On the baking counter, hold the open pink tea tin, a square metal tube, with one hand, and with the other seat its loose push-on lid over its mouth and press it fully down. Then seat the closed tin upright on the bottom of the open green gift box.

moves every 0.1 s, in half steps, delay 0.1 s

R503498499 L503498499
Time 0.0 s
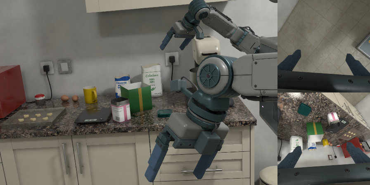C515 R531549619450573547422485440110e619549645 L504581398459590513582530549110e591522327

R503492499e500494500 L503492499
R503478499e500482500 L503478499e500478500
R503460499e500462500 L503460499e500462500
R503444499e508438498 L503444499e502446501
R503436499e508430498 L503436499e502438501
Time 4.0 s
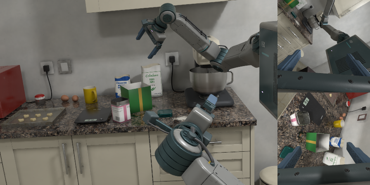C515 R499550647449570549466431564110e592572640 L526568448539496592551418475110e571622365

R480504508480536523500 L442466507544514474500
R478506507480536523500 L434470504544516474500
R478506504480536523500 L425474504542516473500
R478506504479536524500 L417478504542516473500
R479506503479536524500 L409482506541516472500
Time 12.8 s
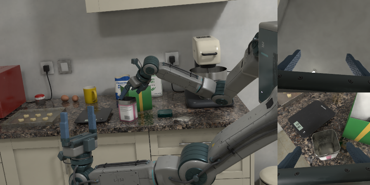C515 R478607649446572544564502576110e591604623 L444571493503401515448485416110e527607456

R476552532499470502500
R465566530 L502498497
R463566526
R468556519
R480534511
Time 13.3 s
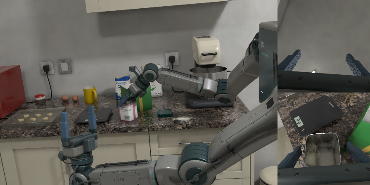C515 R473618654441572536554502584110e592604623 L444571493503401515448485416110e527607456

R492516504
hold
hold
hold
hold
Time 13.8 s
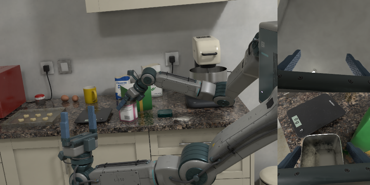C515 R471621655440572536554502584110e590607621 L444571493503401515448485416110e527607456

hold
hold
R504496498502506501500
R504496498502512501500
R506496499500520500500
R504496501500524500500
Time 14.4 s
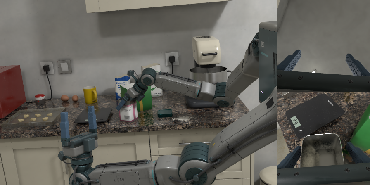C515 R471621655442571539558502582110e589608620 L444571493503401515448485416110e527607456

R504496501500522500500
R504494501500520500500
hold
hold
R504496498
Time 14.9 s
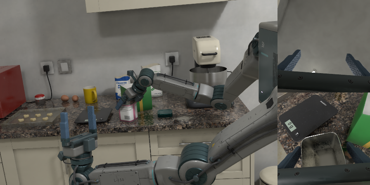C515 R471621656447572545567502574110e586609617 L444571493503401515448485416110e527607456

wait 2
R501496496502494501500
R499496494502488501500
R500496493500480500500
R500496493500476500500
R500496493500478500500
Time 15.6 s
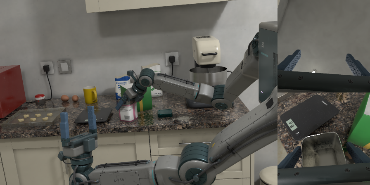C515 R471621655444572542562502578110e588608619 L444571493503401515448486416110e527607456

R500496493500480500500
hold
hold
hold
hold
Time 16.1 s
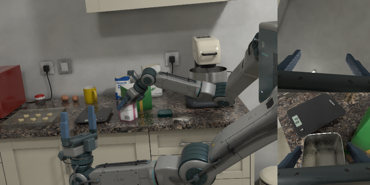C515 R471621655440572536554502584110e590607621 L444571493503401515448485416110e527607456

R501496498500500500460
R501496498500500500460
R502496497500500500460
hold
R502496497502500501460
R502498497502500501490
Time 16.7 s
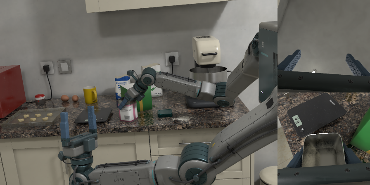C515 R471621655441572536554502584073e590607621 L444571493503401515448485416110e527607456

R501498498500500500490
R501498498500500500490
R501494498
R501476491
R497454479499498502500
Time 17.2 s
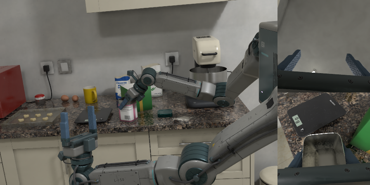C515 R471621654441572537554502584073e590607620 L444571493503401515448486416110e527607456

R489430452501490503500
R480418419501480503500
R470418388502470504500
R466426365502464504500
R461432355501460506500
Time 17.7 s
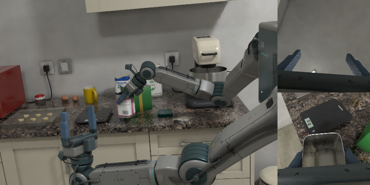C515 R467609642436571530545502589073e584607618 L444571493503401515448485416110e527607456

R462436350501458506500
R465434350501456506500
R469432348501456506500
R470430349499458504500
R471430347498458506500
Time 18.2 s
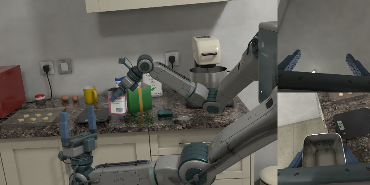C515 R460599617429569514521502598073e575612610 L444571493503401515448486416110e527607456

R474430347498458506500
R477428346498458506500
R480426348499458504500
R483424348499458504500
R486424347499458504500
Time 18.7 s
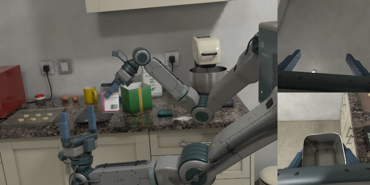C515 R454585585426566490490504599073e555614591 L444571493503401515448486416110e527607456

R490424348498458506500
R492424349498458506500
R496422350497458505500
R499422349497460505500
R502420349497460505500
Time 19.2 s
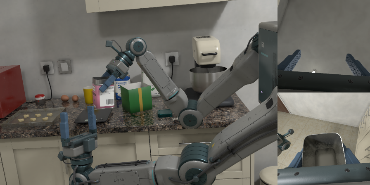C515 R452571556429564469463504593073e539610571 L444571493503401515448486416110e527607456

R506420349497458505500
R508418350498458503500
R508422350498458503500
R502426351498458503500
R489438350496456502500
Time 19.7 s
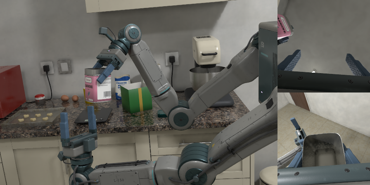C515 R452557527439561450439504579073e527601548 L444571493503401515448486416110e527607456

R474450351496456502500
R461466359497458501500
R453480374499462502500
R456488397499468502500
R465494423499476502500
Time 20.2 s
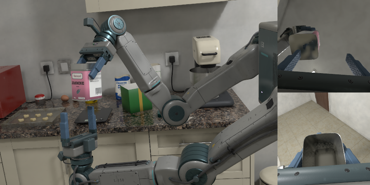C515 R446549500456560433419505558073e521589531 L444571492503401515448486416110e527607456

R478494454
R491496477500494500500
hold
hold
hold
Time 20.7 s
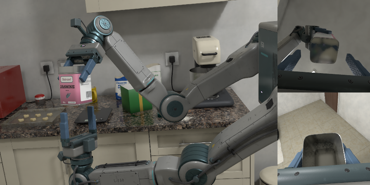C515 R442549492461560430414505551073e520586528 L444571492503401515448486416110e527607456

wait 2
R503496502
R502498504
hold
R503498502
hold
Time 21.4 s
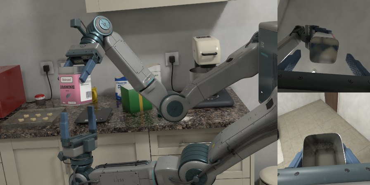C515 R442549492461560430414505552073e520586529 L444571492503401515448486416110e527607456

hold
R505512496
R505530493
R503554488
R503570485
R503580485
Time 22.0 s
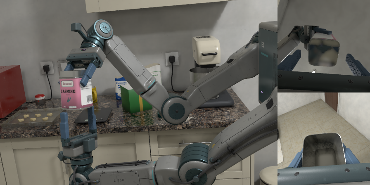C515 R442555491461560430414505552073e522591527 L444571492503401515448486416110e527607456

R503580485
R505572486
R503562488
R504552491
R502542494
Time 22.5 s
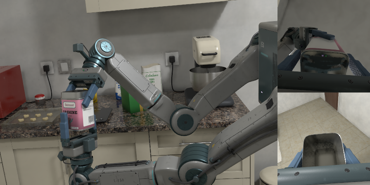C515 R442570488461560430414505552073e528600524 L444571492503401515448486416110e527607456

R502528497
hold
hold
R503500499 L504494501500500500460
L503494499500500500460
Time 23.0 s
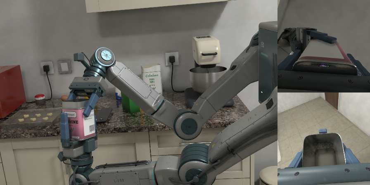C515 R441574488461560430414505552073e530602523 L444572492503401515448485416110e527607456

L503494499500500500460
hold
L504492498500500500460
L504492498500500500460
L504492498500500500490
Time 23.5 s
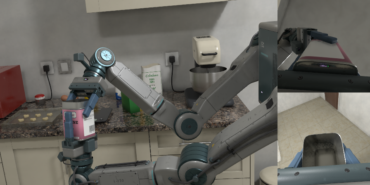C515 R441574488461560430414505552073e530602523 L444572492503401516448485416073e527607456

L504492498503500499490
L504492498503500499490
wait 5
R504500501499500502537
hold
hold
L503492499
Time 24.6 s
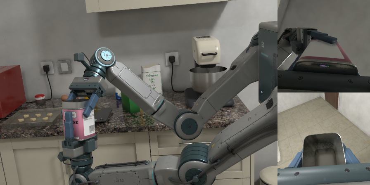C515 R442574488461560430414505552073e530602523 L444572492503401516448485416073e527607456

hold
hold
hold
hold
R508494510
R518490527500504500500
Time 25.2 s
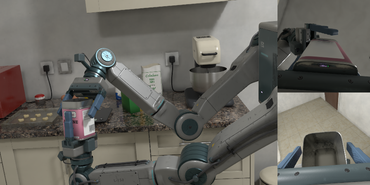C515 R442575488461560430414505552110e530603523 L444571492503401515448486416073e527607457

R532484556500508500500
R547478583500514500500
R548480608500520500500
R534488630501528498500
R509504642501536498500
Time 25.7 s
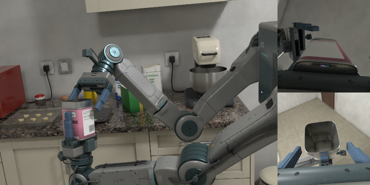C515 R448572501456560433419505558110e532608534 L444571492503401515448486416073e527607457

R482520647503544499500
R463532647503548499500
R454538645503552499500
R454538645504552498500
R460540647504554498500
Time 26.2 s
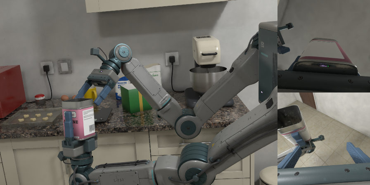C515 R443577530439561450440505580110e536612553 L444571493503401515448486416073e527607457

R466538649504554498500
R475536650503554499500
R484534651503554499500
R494536651503554499500
R502534649501554498500
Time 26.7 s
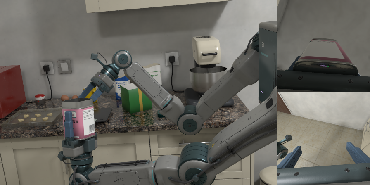C515 R437585559426563476472504596110e542614568 L444571493503401515448486416073e527607457

R510532648502552497500
R519532646502552497500
R526530646502554497500
R535530643501554498500
R543530639501554498500
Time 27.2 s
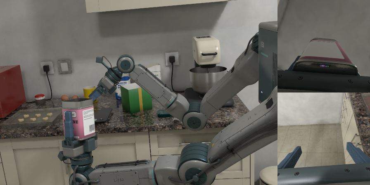C515 R439592588424565503507503600110e550616582 L444571493503401515448486416073e527607457

R553528635501554498500
R561528631502554497500
R567526628502552497500
R573526623501552496500
R581524619499552497500
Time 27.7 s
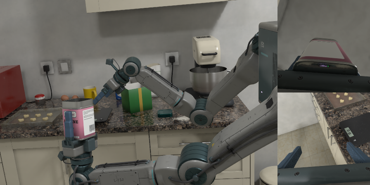C515 R448598612430566528539503592110e559616592 L444571493503401515448486416073e527607457

R589524614499554497500
R596524607499554497500
R601524601499554497500
R605522594499554497500
R609522589499554497500
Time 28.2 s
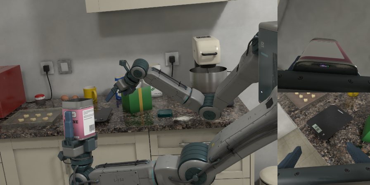C515 R464604634445567550568502573110e571615604 L444571493503401515448486416073e527607457

R613520582499554497500
R616520575499552497500
R619520567499552497500
R622518559499552497500
R624516553499554497500
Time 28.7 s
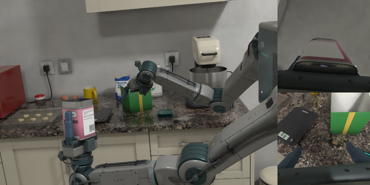C515 R488609652469569566591501541110e588610617 L444571493503401515448486416073e527607456

R626516545497554498500
R625516540497554498500
R627518534497554498500
R616532529498548499500
R599556522498540499500
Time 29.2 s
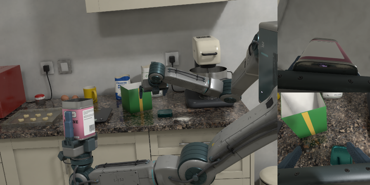C515 R512613661495570571600500507110e602602627 L444571493503401515448486416073e527607456

R570572514498528499500
R542572507498518499500
R521554502
R508530498
R504512498
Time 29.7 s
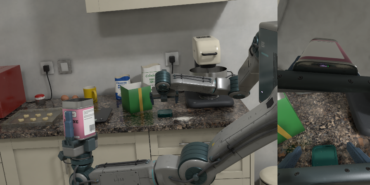C515 R523626663507571570600500490110e608603627 L444571493503401515448486416073e527607456

hold
hold
hold
hold
hold
hold
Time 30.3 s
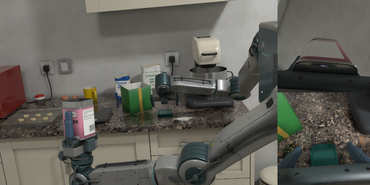C515 R523627663507571570600500490110e608603626 L444571493503401515448486416073e527607456

R503494495
hold
hold
R502496497
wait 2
R501518496
R500538493500498500500
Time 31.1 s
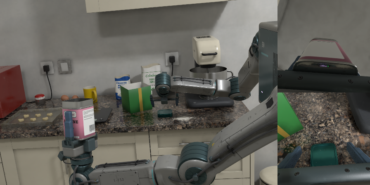C515 R523627663507571570600500490110e608604626 L444571493503401515448486416073e527607456

R498554492
R498554492
R500538493
hold
hold
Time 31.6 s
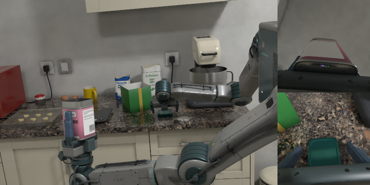C515 R522636662507571570600499491110e609609621 L444571493503401515448486416073e527607456

R502498497
hold
hold
R501496498502500501460
R503496499502500501460
R504496498500500500460
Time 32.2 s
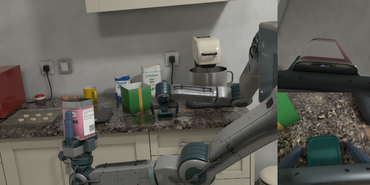C515 R522637662506571571600500491100e609610621 L444571493503401515448486416073e527607456

R504496498500500500460
R502496497500500500460
R501496498500500500490
R501494498500500500490
R501474496500500500490
R500450490500498500500
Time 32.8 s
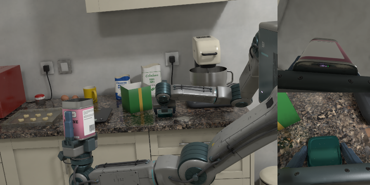C515 R522636662507571570600500491081e608610621 L444571493503401515448486416073e527607456

R492416480502494501500
R483390469502490501500
R465382449502478501500
R450386432502466501500
R437400415502456501500
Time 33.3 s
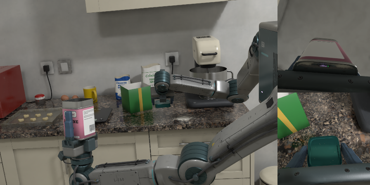C515 R517618655499570571600500501081e604605624 L444571493503401515448486416073e527607456

R430414408503450502500
R427422404503448502500
R427426401503446502500
R428428400503446502500
R429430398503446502500
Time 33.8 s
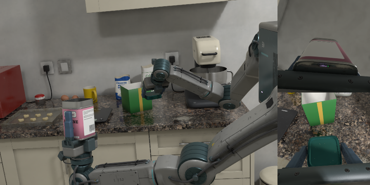C515 R503603637474569567594501535081e592612617 L444571493503401515448486416073e527607457

R432432398503446502500
R433434396502446504500
R434434394502446504500
R437436394502444504500
R438438392502444504500
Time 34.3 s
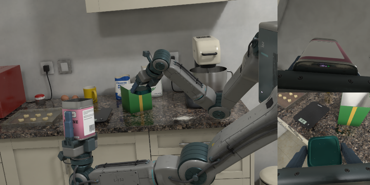C515 R489591617451568555575501566081e578617605 L444571493503401515448486416073e527607457

R441438392502446504500
R442440390501446503500
R444442387501446503500
R447446386501446503500
R450448386499446504500
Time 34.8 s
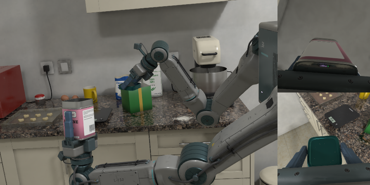C515 R477580596433566534546502589081e562619592 L444571493503401515448486416073e527607457

R454450384499446504500
R456450383499444504500
R459454382499444504500
R460454381499446504500
R463458380499446504500
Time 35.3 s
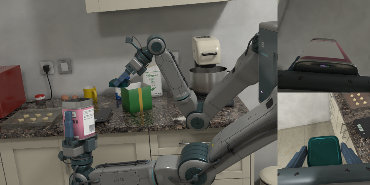C515 R468572574424565507511503599081e549617579 L444571493503401515448486416073e527607457

R467458378499446504500
R470460378498446503500
R473462377498446503500
R473464377498446503500
R475466377498444503500
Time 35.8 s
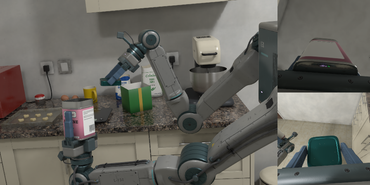C515 R461565551425563479475504597081e539612564 L444571493503401515448486416073e527607457

R478468376498444503500
R480468377498444503500
R481470376498446503500
R483470377497446501500
R479472374497448501500
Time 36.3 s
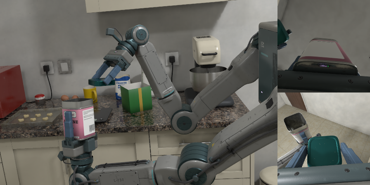C515 R457559527438562452442504581081e531606550 L444571493503401515448486416073e527607457

R475474374497448501500
R467480375499454502500
R460484378499458502500
R455490385499466502500
R455494396499472502500
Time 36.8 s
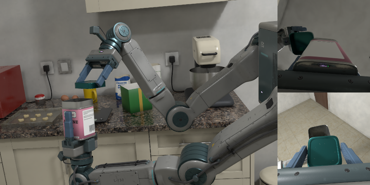C515 R449556504455561435420505559081e525597535 L444571492503401515448486416073e527607457

R463506416499480502500
R473514440
R485516465500494500500
hold
hold
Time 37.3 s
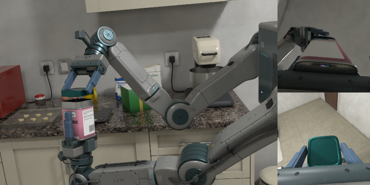C515 R443559492462561430414505552081e524594527 L444571492503401515448486416073e527607457

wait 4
R504496501
R505496503
hold
R504498501
hold
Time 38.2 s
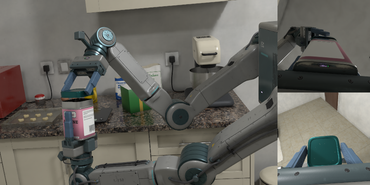C515 R444559492462561430414505552081e524594527 L444571492503401515448486416073e527607457

hold
R507504497497500512500
R509512497494502523500
R509516497494502523500
R507514497
R499508497
